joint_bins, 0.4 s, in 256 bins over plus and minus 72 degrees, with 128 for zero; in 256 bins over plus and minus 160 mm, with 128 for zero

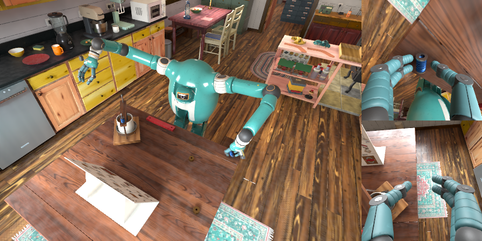R joints 84 95 -47 90 91 -77 110, 536 -463 1250, 66 -1 -75, -1 -100 0, 40, tips 0 -29 146, 12 28 147, -12 28 147. L joints 99 102 -114 102 -64 73 -40, 319 466 935, -19 -17 -97, 66 -75 1, 34, tips 0 26 145, 12 -25 146, -12 -26 147. Torso joints 487. Base. Camera 1152 555 1898, -65 -36 -67, -51 86 3

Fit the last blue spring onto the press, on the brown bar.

128 128 128 128 128 128 128 82 128 128 128 128 128 128 128 128 128 128 129 128 128 128 128 127 54 128 125 129 128 132 128 128 132 128 128 128 128 128
